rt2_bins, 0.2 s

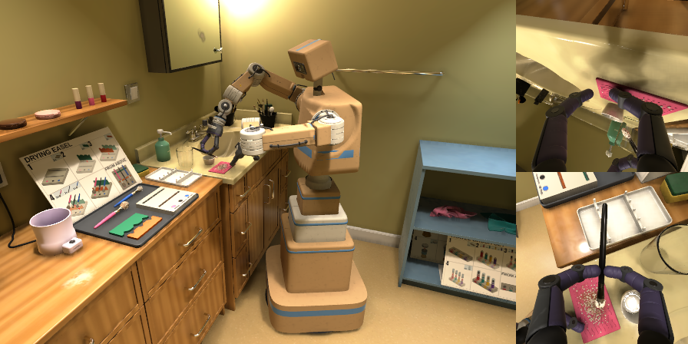R 540 5 90, 40 44 -80, 68 -73 -6, 3, tips 0 -10 130, 0 10 130. L 415 -56 27, 41 -57 -71, 42 81 -40, 23, tips 0 19 144, 0 -21 147. Base. Camera 356 1466 640, -4 -91 -41, -100 4 -1

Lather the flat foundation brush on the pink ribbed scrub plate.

0 130 122 135 145 135 93 255 128 128 128 128 127 127 128 128 128 128 128 128 175 128 129 128 128 128 128 128 128 128
